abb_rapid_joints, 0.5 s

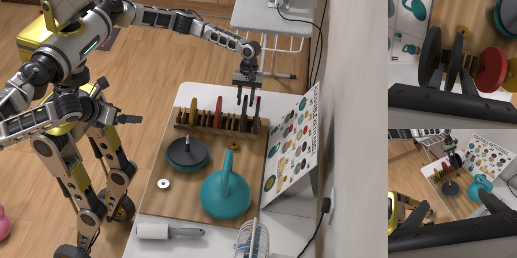R joints 64 90 -42 126 -48 62 -45, 352 -211 1185, 28 75 -60, 96 -24 14, 110. L joints 60 43 -59 58 84 -79 -70, 553 321 879, 7 -31 -95, -97 -23 0, 35. Torso joints 456. Base. Camera 998 -1165 2204, -29 66 -69, 91 41 0
T_ROB_R: MoveAbsJ [64.2,90.3,-42.0,125.9,-47.7,62.2,-44.6], vmax, fine, tool0;
T_ROB_R: g_MoveTo 110.0;
T_ROB_L: MoveAbsJ [59.6,43.4,-58.9,58.1,84.4,-79.1,-69.5], vmax, fine, tool0;
T_ROB_L: g_MoveTo 34.9;
Set_torso [456.4];
Set_base [0.0,0.0,0.0];

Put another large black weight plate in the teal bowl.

T_ROB_R: MoveAbsJ [64.1,90.8,-42.1,126.1,-47.3,62.0,-44.9], vmax, fine, tool0;
T_ROB_L: MoveAbsJ [60.5,44.2,-58.7,60.0,84.2,-80.5,-68.1], vmax, fine, tool0;
T_ROB_L: g_MoveTo 0.0;
